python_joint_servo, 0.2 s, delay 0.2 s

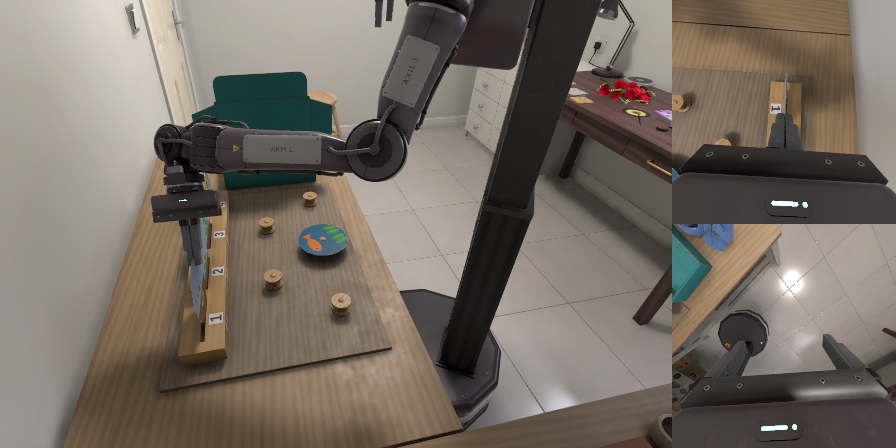R joints -5 118 -4 106 -73 24 110, 390 -475 399, 0 0 -100, 0 -100 0, 110. L joints 7 31 5 78 -12 -104 -58, 410 540 158, -34 47 -81, 83 56 -1, 0. Torso joints 909. Base. Camera -32 921 637, 31 -73 -60, -92 -39 0
right.servo_j([-0.082, 2.061, -0.074, 1.857, -1.265, 0.422, 1.925])
right.gripper.move(0.110)
left.servo_j([0.131, 0.540, 0.085, 1.361, -0.201, -1.815, -1.016])
left.gripper.move(0.000)
torso.move(0.909)
base.move(0.000, 0.000, 0.000)

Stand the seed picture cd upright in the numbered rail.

left.servo_j([0.147, 0.552, 0.073, 1.307, -0.195, -1.782, -1.002])
